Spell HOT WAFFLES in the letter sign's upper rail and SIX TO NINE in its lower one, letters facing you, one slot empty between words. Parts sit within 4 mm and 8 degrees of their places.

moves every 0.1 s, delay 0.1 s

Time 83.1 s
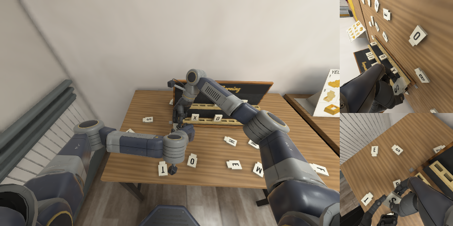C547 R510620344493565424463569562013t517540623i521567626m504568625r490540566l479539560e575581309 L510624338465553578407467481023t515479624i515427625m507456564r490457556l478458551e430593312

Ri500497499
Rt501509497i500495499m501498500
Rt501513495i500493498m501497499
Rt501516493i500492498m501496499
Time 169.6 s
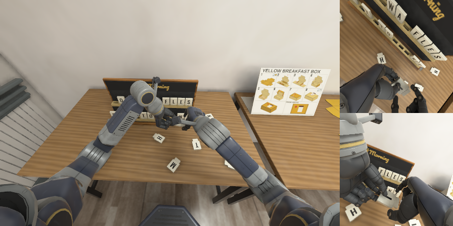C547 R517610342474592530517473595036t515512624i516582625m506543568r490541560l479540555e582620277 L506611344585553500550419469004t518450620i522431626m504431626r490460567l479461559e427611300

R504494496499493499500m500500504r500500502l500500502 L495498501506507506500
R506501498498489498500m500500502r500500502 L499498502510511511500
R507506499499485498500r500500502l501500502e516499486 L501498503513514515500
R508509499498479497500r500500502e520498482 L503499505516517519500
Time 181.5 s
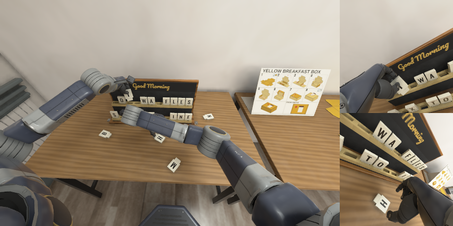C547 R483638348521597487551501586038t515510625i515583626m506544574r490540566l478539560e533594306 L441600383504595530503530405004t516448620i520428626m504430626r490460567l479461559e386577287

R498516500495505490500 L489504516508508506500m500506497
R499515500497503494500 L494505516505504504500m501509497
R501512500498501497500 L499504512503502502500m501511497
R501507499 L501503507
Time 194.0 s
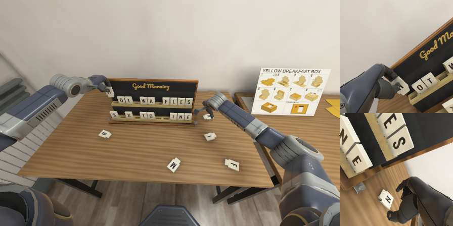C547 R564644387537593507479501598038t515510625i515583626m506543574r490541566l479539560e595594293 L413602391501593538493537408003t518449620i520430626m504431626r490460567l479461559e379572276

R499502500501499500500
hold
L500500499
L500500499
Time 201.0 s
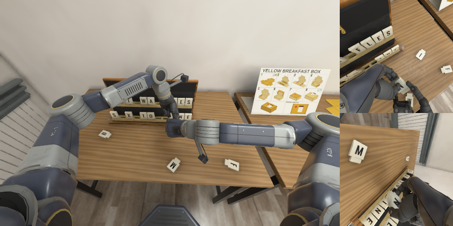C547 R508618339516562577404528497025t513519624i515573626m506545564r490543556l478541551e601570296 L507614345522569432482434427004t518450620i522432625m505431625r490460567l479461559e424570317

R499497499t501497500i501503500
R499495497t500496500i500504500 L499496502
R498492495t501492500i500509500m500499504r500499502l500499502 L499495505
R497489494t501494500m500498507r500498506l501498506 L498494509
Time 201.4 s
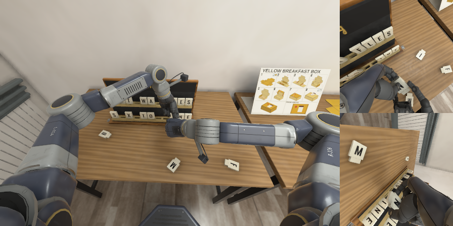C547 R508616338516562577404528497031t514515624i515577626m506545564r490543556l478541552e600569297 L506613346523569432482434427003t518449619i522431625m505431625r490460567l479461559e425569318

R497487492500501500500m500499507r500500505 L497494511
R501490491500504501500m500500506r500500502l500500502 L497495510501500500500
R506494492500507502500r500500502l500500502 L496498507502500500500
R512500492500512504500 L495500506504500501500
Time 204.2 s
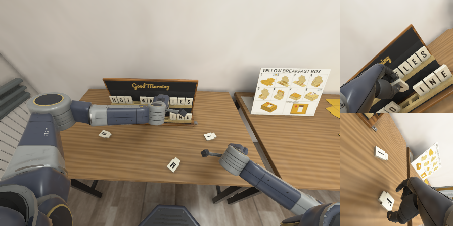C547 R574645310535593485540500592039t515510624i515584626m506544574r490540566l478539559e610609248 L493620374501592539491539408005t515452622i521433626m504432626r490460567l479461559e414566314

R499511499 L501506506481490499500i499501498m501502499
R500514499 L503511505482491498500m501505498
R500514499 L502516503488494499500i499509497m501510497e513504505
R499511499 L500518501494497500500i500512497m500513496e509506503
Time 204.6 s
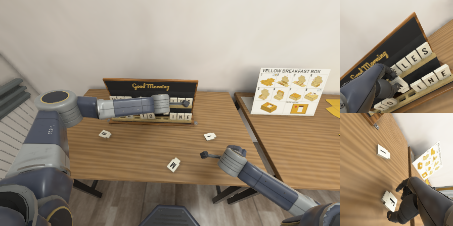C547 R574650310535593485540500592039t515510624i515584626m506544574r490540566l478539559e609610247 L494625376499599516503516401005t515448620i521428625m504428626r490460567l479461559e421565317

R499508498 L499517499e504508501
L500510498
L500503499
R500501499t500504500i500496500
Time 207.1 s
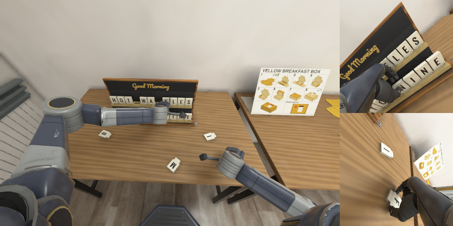C547 R574653310535593485540500592022t514522624i515574625m506544566r490541559l479540554e609610246 L493632375498597526492526404037t515471623i522418625m505420626r490460567l479461559e418569316

Rm500500497r500501497l500501498 L500488498498500500500t500510501i502503500m501504500
R500499499 L500493497497501500500i501505500m501504500
R500492499 L501496496495502499500i500505500
R498484499t502514497i502485497m500501499r499501499l500501499 L502496495492503499500t500501500e499492500
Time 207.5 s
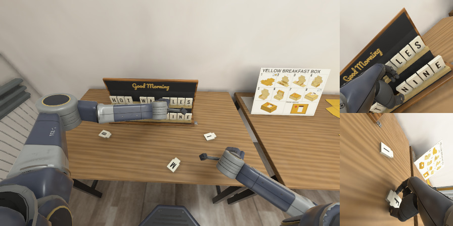C547 R574652310535593485540500592022t515522624i515573625m506544563r490542557l478541552e609610247 L494629374499598521491521403042t515481624i523423626m506424626r490460567l479461559e417567315

R493478501500496499500t501509499i501490499 L501494494489504499500i500502500m500501500e498488500
R486477504499492497500t501507499i501492499 L502494493487504498500
R478480507499487495500t500507499 L502493492485505498500
R469485510499481493500m500500501e493494538 L503492491483506498500
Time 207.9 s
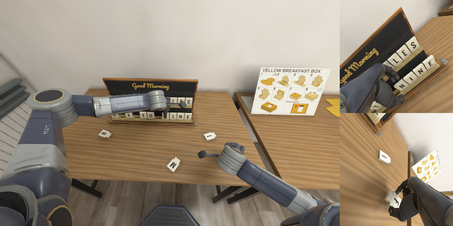C547 R569642312540591488529500596023t515521624i515573625m506545563r489543556l478542551e608609255 L495626371501600501484502401042t515481624i523425625m506425625r490460567l479461559e417562315

R459485513498475491500e488491548 L503492490482506498500
R451484516497470490500e481490553 L504492489481506497500
R447484518497467489500e477488553 L504493489481506497500
R445484518498465488500t501510498i501491498e474484551 L504494489481506498500
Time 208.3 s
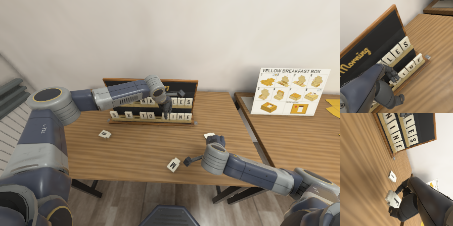C547 R549636320555583506485503599023t515521624i515573625m506545564r489543556l478542551e600605278 L497623365504596473475475407042t515481624i523425625m506425625r490460567l479461559e419562316

R445484518498465488500t501512498i501489498m500500499e473481547 L504493489481506498500
R445485518497464488500t501513497i501487497e473478541 L505492489481506497500
R445487518497464488500t501515497i502485497e474476535 L505493489482506497500
R447488518498465489500t501517496i502484496e476475529 L504494489483506498500
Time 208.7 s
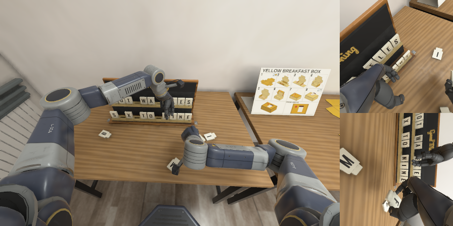C547 R524629329559573534437515576022t515521624i515573625m506545563r489543556l478542551e588596297 L499620360503584446465450420042t515481624i523425625m506425625r490460567l479461559e425565318

R451490517498467490500i502483496e480477523 L504495490484505498500
R456491516498470491500t501517496e483477519 L504495491486504498500
R465493513498475493500 L503497492489504499500
R473495510498481494500 L502498492491503499500
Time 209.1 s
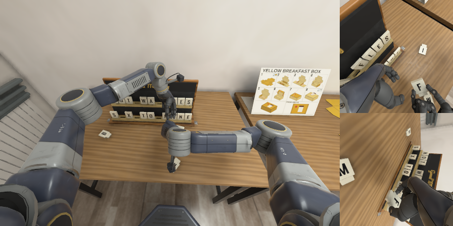C547 R505624337549566557413529541022t515521624i515573625m506545563r489543556l478542551e579586306 L500617355501570429459436436042t515481624i523425625m506425625r490460567l479461559e433566320

R483497507499487496500 L501500489494502499500
R490498503500492498500 L499503486496502500500
R496499501t501515497i501486497 L498505484
Rt501509499i501491499 L498506484499500500500
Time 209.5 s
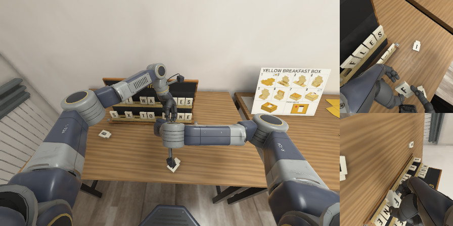C547 R499623340544565563410533529022t515521624i515573625m506545563r489543556l478542551e576583308 L500619350499565424456431442042t515481624i523425625m506425625r490460567l479461559e432569319

R500500499t501507499i501493499 L498505487
L499503491
Rt500508499m500500501
hold
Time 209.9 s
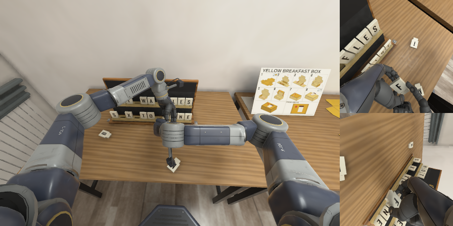C547 R499624340544565562410533529023t515521625i515573625m506545563r489543556l478542551e576583308 L500620346499565424457431442042t515481624i523425625m506425625r490460567l479461559e429570318

hold
Lt502485500i498509500m498508500
Lt503476498
Lt503476497i498507500
Lt503481496i499503500
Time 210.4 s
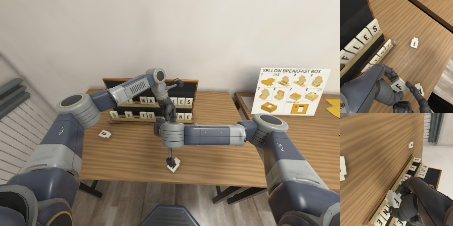C547 R499624340544565562410533529023t515521625i515573625m506545564r489543556l478542551e576583308 L500620346499565424456431442017t517464624i522432626m504432626r490460567l479461559e429570318

Li499504499
Lt501492497
Lt501489495i499506498
Lt501485493i500507498m499502499
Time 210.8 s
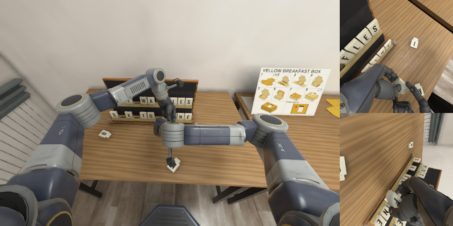C547 R499624340544565562410533529023t514521625i515573625m506545564r489543556l478542551e576583308 L500620346499565424456431442006t519453622i521432626m504432626r490460567l479461559e429570318

Lt501483491i500509497m499503498
Lt501481490i500511498m500504498
Lt501480489i500513497m501506498
hold
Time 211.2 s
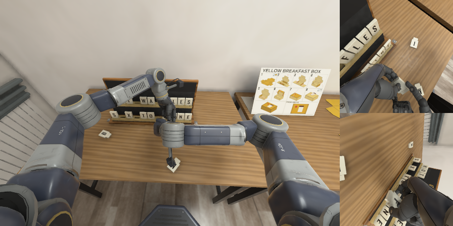C547 R499624340544565562410533529023t514521625i515574625m506545564r489543556l478542551e576583308 L500620346499565424456431442004t518450620i521431626m503430625r490460567l479461559e429570318

Rt501506499i500494499
R500499498t500502500i500498500
R500498498t500499500i500501500 L500498499
Rt500498500i500502500
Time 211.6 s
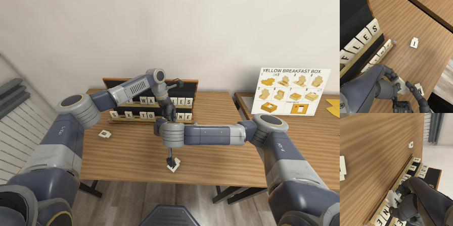C547 R499623340544565562410533529024t514520625i515574625m506545564r489543556l478542551e576583308 L500620346499565424456431442004t518450620i521431626m504430626r490460567l479461559e429570318

R500497499t500497500i500503500 L500497500
R499495498t500496500i500504500 L500496502
R497492497t501491500i501508500m500499505r500500503l501498502 L501495505
R495488495i500506500m500499507r500499504l500499503 L502495509
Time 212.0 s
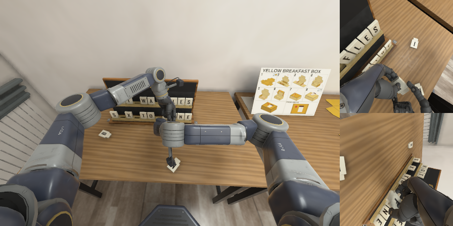C547 R498622340544565562410533529030t514516625i515579625m506545564r489543556l478542551e575582309 L500619347499565424457431442004t518450620i521431626m504430626r490460567l479461559e430569319

R495486494499501501500i500503500m500499507r500498507l501498505 L501494512501500500500
R499487494497506505500m500500505r500499504l500499504 L499492512505498500500e502489501
R504489493496511510500m500500503r500501503l500500502 L496491511510497501500e491488498
R513492494493519516500m500500502r500500502l500500502 L491489513517495501500e480488496
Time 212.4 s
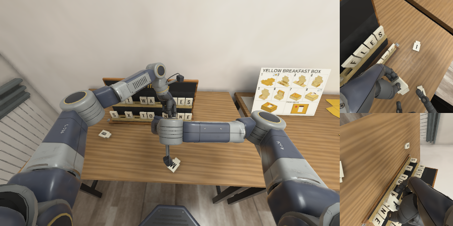C547 R497617337544569558410528534038t515510625i515583625m506543572r490541563l478539557e575583309 L500616353501569427458434437004t518450620i521431626m504430626r490460567l479461559e430566319

R523495496490525521500r500500502e521520485 L488486516523493501500
R533500498488529524500t500501500l501500502e532527475 L485483520527491502500
R543506502487531526500r500499501e539533463 L484481522531490503500
R552513507488530525500r500499501l501500501e542538451 L483482522533490503500
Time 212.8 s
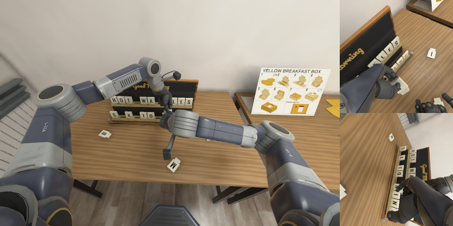C547 R509617335534590529424508564038t515510625i515583625m506543574r490541565l478540559e588595298 L494611363505590458468461413004t518449620i521431626m504430626r490460567l479461559e417557315

R558518511489527523500e538538442 L484482522533490502500
R564524516491524520500r500500501e530535437 L484483522532490502500e482491489
R567529520492521516500e520529439 L484485522531491502500e487497492
R565533522494516513500e510521450 L486489522528492502500e493500496
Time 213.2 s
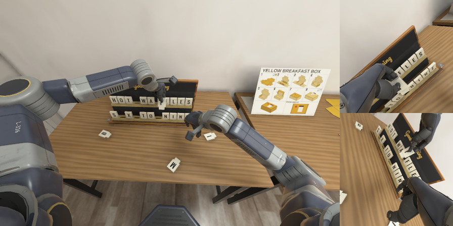C547 R534626341507600505455499589038t515510625i515583625m506543574r490540566l479539559e601610271 L487604375505600508483508402004t518449620i521431626m504430626r490460567l479461559e408551310

R558535522496512509500 L489493521522493501500e499505500
R544532517497508506500 L493498520515495501500e503507503
R530526511498504503500 L496502519510497501500
R516517505500502501500 L498503514
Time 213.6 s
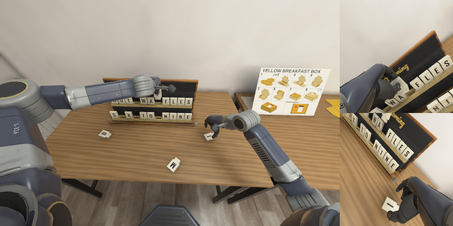C547 R557641349494600498470500595038t515510625i515583625m506543574r490540566l479539559e602615259 L483601386501593537491537407004t518449620i521431626m504430626r490460567l479461559e408554310

R504509501 L498503507
R500503499 L499501502
hold
hold
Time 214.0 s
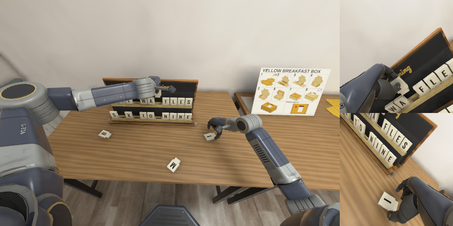C547 R559645350493600498471500596038t515510625i515583625m506543574r490540566l479539559e601616257 L482603389500592539491539408004t518449620i521431626m504430626r490460567l479461559e409555311

hold
R499502499 L500504500500500499500
R499504499 L500509502499500498500
R500507499 L500516502
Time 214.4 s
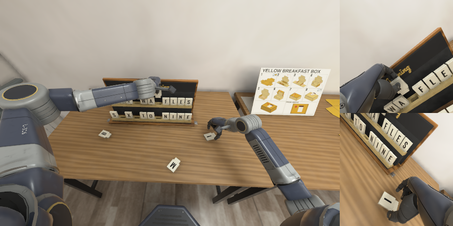C547 R559646350493600498471500596038t515510625i515583625m506543574r490540566l479539559e601617257 L483605390502592538492538408004t518449620i521431626m504430626r490460567l479461559e409557311

R500510499 L500521500499500499500e504512503
R499510499 L500522500e502513502
R500509499 L499521499e503512503
R500508499 L499519499
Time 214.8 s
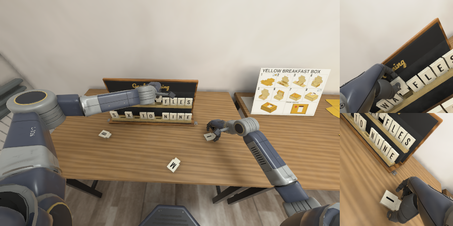C547 R559651350493600498471500596038t515510625i515583625m506543574r490540566l479539559e599618255 L483615391502593537492537407004t518449620i521431626m504430626r490460567l479461559e409562311

R500506499 L500515499
R500504499 L500512499
R500503499 L499510498
L499505498
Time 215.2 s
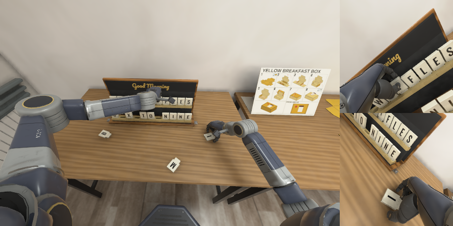C547 R559653350493600498471500596038t515510625i515583625m506543574r490540566l479539559e598619255 L483620390503593537492537408004t518449620i521431626m504430626r490460567l479461559e410566311

L500501499
hold
hold
R499500499500500500500t500503500i500496500 L499499499t498500500i500503500m500502500
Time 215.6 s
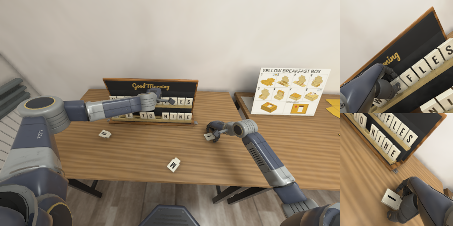C547 R559653350494600498471500596038t515510625i515583625m506543574r490540566l479539559e598619255 L483621391503593537492537408004t518449620i521431626m504430626r490460567l479461559e410567312

Rt500511500i500488500 L499498499t499500500i500501500m500501500
Lt500501500i500499500m500499500
Rt500509500i500495500 L500496499t500501499i500498499m500498499
Rt500503500i500496500 L500491499t500502500i500497500m500497500
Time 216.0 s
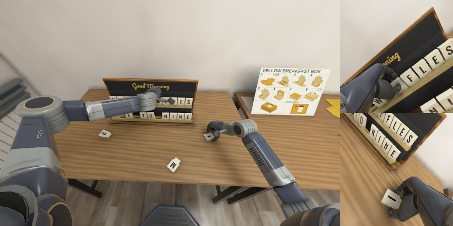C547 R559653350494600498471500596025t515519625i515574626m506543574r490540566l479539559e599619255 L483620391503593537492537407008t518452621i521429626m504429626r490460567l479461559e410566312

Rt501502499i501495499 L500485499t500503500i500496500m500496500
Rt501508498i501488498m500500498r500500498l500500498 L500483499t499522503i501491500m501489500e501488501
Rt501515497i502483496m500500497r500500497 L500483498499499500500t498524503i501495499m502493499e500487501
R500500499t501517497i502483496m500500497r500500497l501500497 L501487493499499499500t498521502i502500499m502498499e499492499
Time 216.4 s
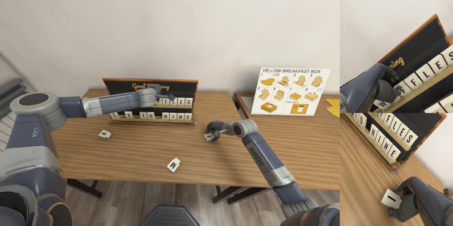C547 R559653350493600498471500596023t515519624i515572625m506543572r490540564l479539558e598619255 L483614390502593537493537407034t517470623i522421626m505420625r490460567l479461559e410562311

R500498499t501518497i502482496m500500497r500500497 L502491486498498498500t498511501i501503500m501504500e499494499
R500491499m500500497r500500497l501501498e504496505 L504491479496496496500m500505500
R498481499500501501500t501518496m500500497r500500497l500500498 L506490472495493494500t500503500
R490472498502503503500t501517496m500500497r500500497l500500498 L507489465492490492500
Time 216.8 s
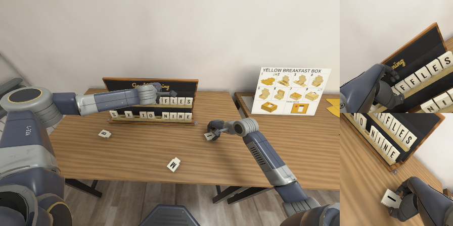C547 R559649350493600498472500596022t515520624i515571625m507543568r490540561l479540555e600618256 L485609381506595532501532405041t515481624i523424626m506424625r490460567l479461559e408559311

R480466497504506506500t501515497i502484496m500500497l500500498 L507489462489488489500t500501500
R467463496507511509500t501514497i502485496m500500497r500501497l500501498e497502503 L506488462487485486500e501500501
R456462494509515513500t501513497i502486497l500501498e482513503 L505490464485482484500e502501501
R448462493510517516500m500501498e483514502 L505491468482480482500e503506502
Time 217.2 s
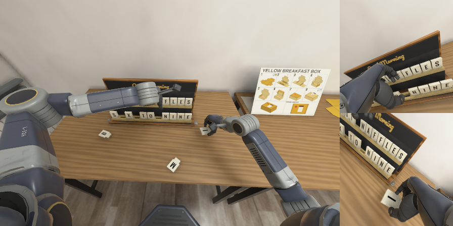C547 R545633349480597510488487598023t515519624i515571625m507543564r490541557l478541552e596621257 L488605365520596517527511404042t515482624i523424626m506425625r490460567l479461559e408559311

R443462493511519517500t501517496i502484496r500501499l500501499e465520508 L504492471480478480500e502511501
R442463493511519517500t501518497m500501499l500501499 L503493475479476479500e499514500
R443467492511519517500i503483496r500501499 L501495479479476478500e497517498
R449472493510517515500r500501499 L501497483481478480500
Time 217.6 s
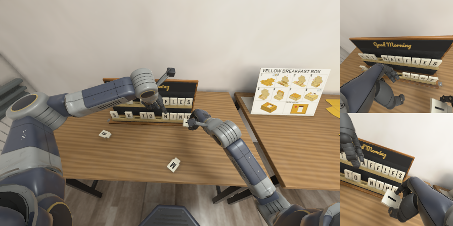C547 R519616347462586535521472594023t515519624i515571625m507545563r490542556l478542551e580628263 L491601353548588500556470423042t515482624i523424626m506425625r490460567l479461559e408565310

R457478494509515513500t501518496 L502499487483481483500
R470485496507511510500 L506502490487485487500
R481492497504506506500 L510506492491490491500
R492496498 L514507494495495495500
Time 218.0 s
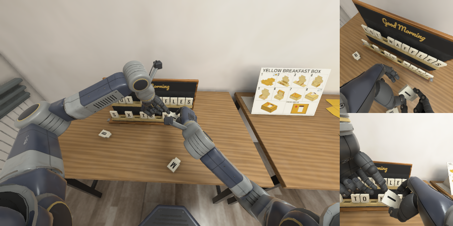C547 R504609346457576550541467585023t514520624i516571625m507545563r490542556l478542551e570629270 L494602348565576496562444446042t515482624i523424626m506425625r490460567l479461559e408572310

R499498499501500501500 L515508495
R501499499 L511507496
R500500498500500500500 L507504497
L503501498
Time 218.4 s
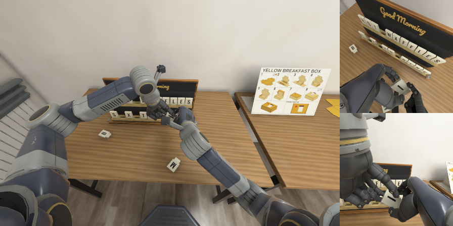C547 R504609346457575550541467585023t514520624i516571625m507545563r490542556l478542551e570629270 L498605347566575496562442447042t515482624i523424626m506425625r490460567l479461559e411574311

hold
hold
Lt501486500i498510499m498508500
R501499499 Lt502477498
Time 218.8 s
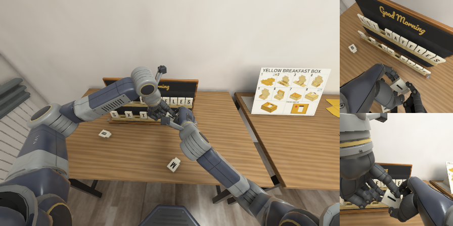C547 R504609346457575550541467585023t514520624i516571625m507545563r490542556l478542551e570629270 L499605347566575496562442447036t515478624i523427626m505427625r490460567l479461559e411574311

Lt503476497
Lt503480496i499503500
Rt503517497r499501500 Li499503500
Lt501492498i499504501
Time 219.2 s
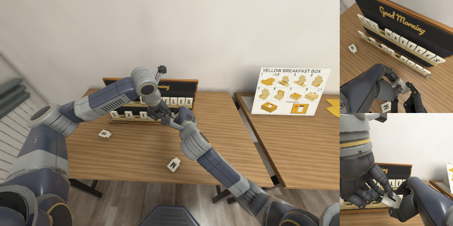C547 R504608346457575550541467585023t515520624i516571625m507545563r490543556l478542551e570629270 L499605347566575496562442447007t518454622i521432626m504432625r490460567l479461559e411574311

Lt501489496i500506500
Lt501485493i500507499m501502500
Lt501483491i501509497m501504500
Lt501482490i501507498m501506500
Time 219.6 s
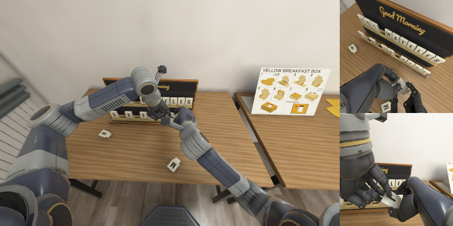C547 R504608346457575550541467585023t516519624i516571625m507545563r489543556l478542551e570629270 L499605347566575496562442447005t518451621i521432627m504431626r490460567l479461559e411574311

Lt501481489i501507498m500508499
Lt500481488i499508498m499509497
Rt500513497i501487497
Rt500504499i500496499
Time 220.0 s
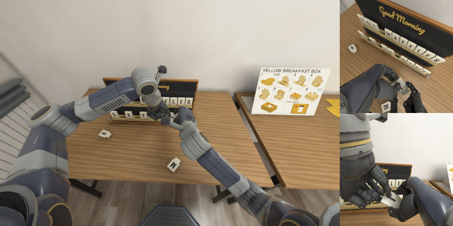C547 R504608346457575550541467585023t516519624i516571625m507545563r489543556l478542551e570629270 L499605347566575496562442447004t518449620i521430626m504431627r490460567l479461559e411574311

R501499499t500499500i500501500 L500498500t497500500i499507498m501503497
R501498499t500498500i500502500 Lt496500500i500509497m501504496
R501497499t500497500i500503500 L499497499t496498500m501505496
R501495497t500497500i500504500 L497496499t497493498i500507498m501506497
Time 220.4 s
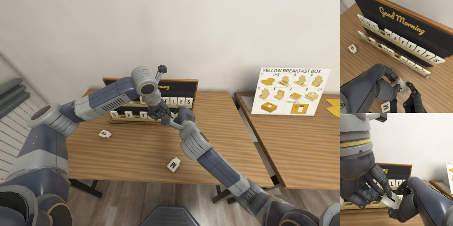C547 R504608346457575550542467585027t516517624i515573625m507545563r489543556l478542551e570629271 L498604347566575496562442447006t515454622i521434625m504432624r490460567l479461559e411574311

R502492495t500493500i500510500m500499505r500498503l501498504 L494494500t499488495m500507499
R504489493m500498507r500499503l500499503 L491493501t501483492m500507501e494495497
R507488491t499496500m500499507r500498506l501498505e505495504 L487493502501501501500e491494495
R510491491499499498500t499499500m500500506r500499504l500500503 L483497503503503503500e487494493
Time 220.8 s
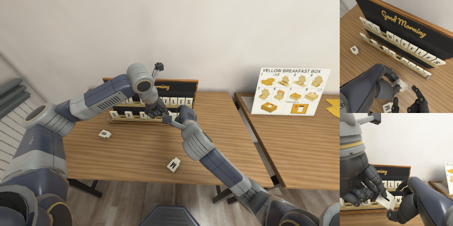C547 R506604343457575550541467585038t516510624i515583625m507543570r490541560l478540555e571628272 L494602348566575496562443447005t515452622i521433625m504432626r490460567l479461559e408572310

R514495490497497496500l500500503 L477500506506507506500t500494496m499501498e486497491
R520499489496494494500r500500502l500500502 L468504510510512511500t501492495i500508498m499502497e481496487
R526502488495493492500m500500501r500500502 L459508512514516515500t501489493e474494481
R532505486493491489500r500500502l501500501 L449510515517520518500t502486492m500505497e468495473
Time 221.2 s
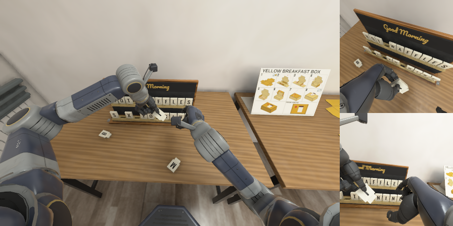C547 R515604339460582542532469590038t515510624i515583625m507543573r490541564l478540558e576628269 L480605353553585498559462429005t515452620i521433625m503431625r490460567l479461559e399570304

R537506484491489487500r500500502l501500501 L442511517519523521500t503483491i500508497m501506497e464499465
R539507482491488486500 L439512518521524522500t504482491m501508498e465500459
R540507482491487485500l500499501 L439513517521524522500e466501453
R541507482490487485500 L440513516520523522500e471505451
